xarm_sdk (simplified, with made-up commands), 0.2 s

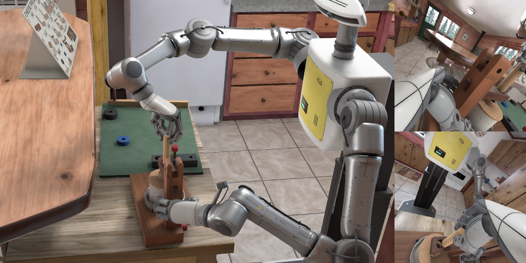R 610 73 284, -3 4 -100, -90 44 4, 12, tips 16 37 133, 25 63 134, 6 67 134, -11 47 60. L 598 192 137, 5 -90 -42, -100 -5 -1, 72, tips 11 -7 134, 25 -95 135, 6 -95 135, -12 -96 131. Base. Camera 812 1472 1163, -18 -84 -52, -98 18 5
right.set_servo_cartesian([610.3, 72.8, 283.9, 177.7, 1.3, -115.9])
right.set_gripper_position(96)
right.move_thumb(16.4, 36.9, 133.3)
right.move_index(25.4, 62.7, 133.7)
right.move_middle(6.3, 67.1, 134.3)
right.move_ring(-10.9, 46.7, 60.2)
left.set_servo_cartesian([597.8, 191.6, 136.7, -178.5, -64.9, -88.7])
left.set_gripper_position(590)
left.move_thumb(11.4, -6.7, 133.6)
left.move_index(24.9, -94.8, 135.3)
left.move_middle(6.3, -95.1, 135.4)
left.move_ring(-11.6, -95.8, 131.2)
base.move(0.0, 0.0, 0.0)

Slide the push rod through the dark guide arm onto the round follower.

right.set_servo_cartesian([610.7, 72.9, 280.1, 177.6, 1.3, -115.9])
right.set_gripper_position(0)
right.move_thumb(13.4, 54.0, 127.2)
right.move_index(24.4, 57.6, 131.7)
right.move_middle(6.3, 55.1, 129.2)
right.move_ring(-10.9, 46.8, 59.3)
left.set_servo_cartesian([598.1, 191.6, 136.4, -178.5, -64.9, -88.7])
left.set_gripper_position(589)
left.move_thumb(11.8, -7.1, 133.4)
left.move_index(24.9, -95.0, 135.5)
left.move_middle(6.0, -95.3, 135.3)
left.move_ring(-11.6, -96.3, 131.2)
base.move(0.0, 0.1, 0.0)
